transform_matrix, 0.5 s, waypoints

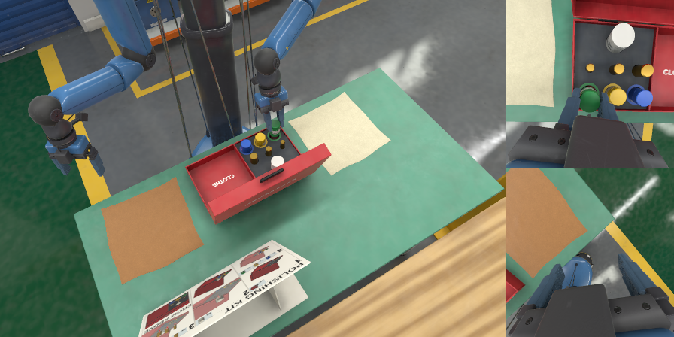R 354 -389 980, 20 -3 -98, -15 -99 0, 94. L 208 195 910, 33 9 -94, 28 -96 1, 33. Base. Camera 882 91 1843, -48 1 -88, 9 100 -4
right matrix: 0.969 -0.149 0.197 0.354 -0.146 -0.989 -0.030 -0.389 0.199 0.000 -0.980 0.980; gripper: 0.094
left matrix: 0.901 0.276 0.333 0.208 0.262 -0.961 0.088 0.195 0.345 0.009 -0.939 0.910; gripper: 0.033
base: 0.000 0.000 0.000

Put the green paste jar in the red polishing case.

right matrix: 0.970 -0.149 0.192 0.355 -0.147 -0.989 -0.026 -0.390 0.194 -0.003 -0.981 0.980
left matrix: 0.901 0.276 0.334 0.208 0.261 -0.961 0.088 0.193 0.345 0.008 -0.938 0.897; gripper: 0.022
